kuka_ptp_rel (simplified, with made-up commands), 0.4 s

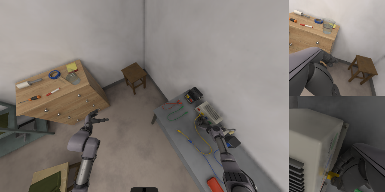R joints -6 34 61 94 -25 109, 429 -525 48, 98 16 -8, -7 -2 -100, 6, tips 13 37 124, 21 58 125, 5 58 125, -12 43 56, -28 40 51. L joints -30 15 133 0 -55 89, 380 300 272, 52 -53 -67, -56 -80 21, 96, tips 15 12 123, 26 -105 124, 5 -106 125, -16 -106 122, -40 -102 103. Torso joints 627. Base. Head 0 65. Camera 220 1 938, 42 0 -91, 0 -100 0

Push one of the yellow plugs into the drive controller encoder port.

R: PTP_REL {A1 1.96, A2 0.86, A3 -2.31, A4 1.42, A5 -1.40, A6 -1.42}
R: GRIP(0.0)
L: PTP_REL {A1 0.28, A2 -0.52, A3 -0.06, A4 -0.02, A5 -0.16, A6 -0.46}
